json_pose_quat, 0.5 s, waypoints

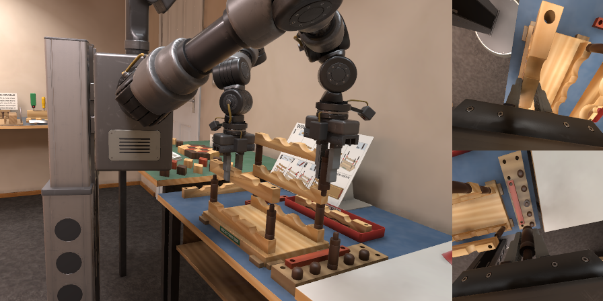R 440 -360 252, 0 0 -100, 27 -96 0, 22. L 314 -69 173, 0 0 -100, 96 28 0, 24. Base. Camera 44 -1050 439, 24 95 -19, 97 -24 5
{"right": {"position": [0.440, -0.360, 0.252], "rotation": [0.001, -0.990, -0.139, 0.000], "gripper": 0.022}, "left": {"position": [0.314, -0.069, 0.173], "rotation": [0.001, -0.601, -0.799, -0.002], "gripper": 0.024}, "base": [0.000, 0.000, 0.000]}

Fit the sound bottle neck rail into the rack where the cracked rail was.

{"right": {"position": [0.440, -0.360, 0.253], "gripper": 0.000}, "left": {"position": [0.314, -0.068, 0.172], "rotation": [-0.002, -0.602, -0.799, 0.000], "gripper": 0.000}}
